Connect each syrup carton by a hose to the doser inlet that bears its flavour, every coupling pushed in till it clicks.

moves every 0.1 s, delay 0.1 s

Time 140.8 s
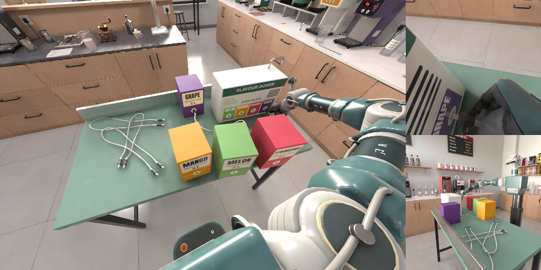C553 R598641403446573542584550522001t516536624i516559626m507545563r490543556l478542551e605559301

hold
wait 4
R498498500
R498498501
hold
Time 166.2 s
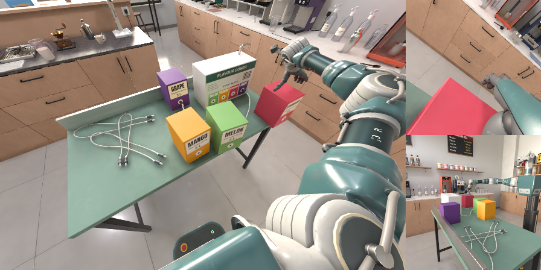C553 R607603409500600500585500553096t515463606i521630607m504630608r488631604l469625584e595550312

R498478499
R499488499
hold
hold
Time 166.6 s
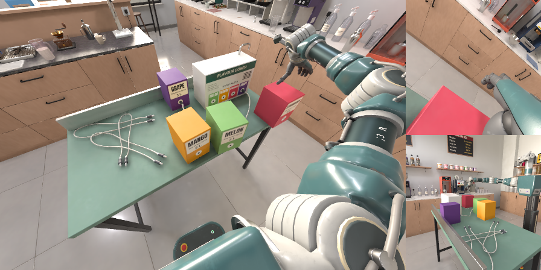C553 R607595409501600500585500553096t515464606i521630607m504630608r488631604l469625584e595548312

hold
hold
hold
R500499497
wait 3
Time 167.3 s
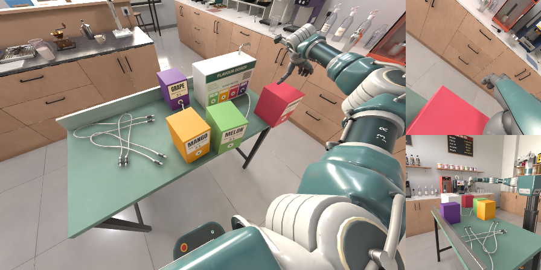C553 R607595409501600500585500553096t515464606i521630607m504630608r488631604l469625584e595548312

hold
Rt500502503i499497503m500493504r500499501
Rt501508508i497490509m500462507r499481508l500494507
Rt501516513i495481514m501428491r500434503l504459522
Rt499521514i495479513m502426467r501418477l508424507
Rt500517510m502452460r503434454l509423472
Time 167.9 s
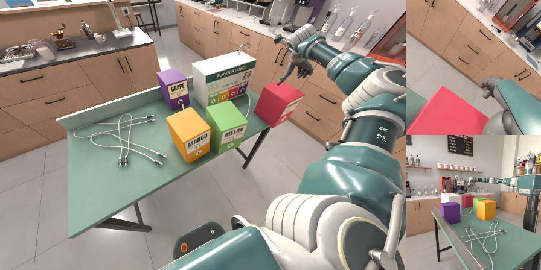C553 R607595409501600500585500553096t516471613i518621615m504592614r487606613l470615594e595548312

Rl505455457
Rl502487469
Rt500501500l500499489
Rr500500498l501500496
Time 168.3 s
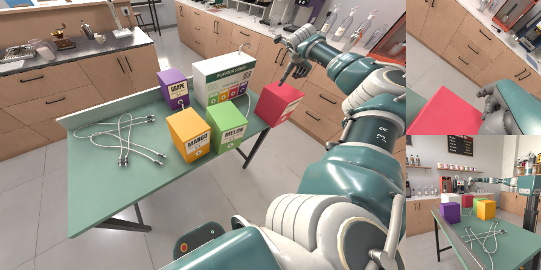C553 R607595409501600500585500553073t515487623i515606623m506544575r490541568l478539564e595548312

Rl501500498
Rr500500499l501500498
Rl500500499
hold
R498499498t500509502i500490502
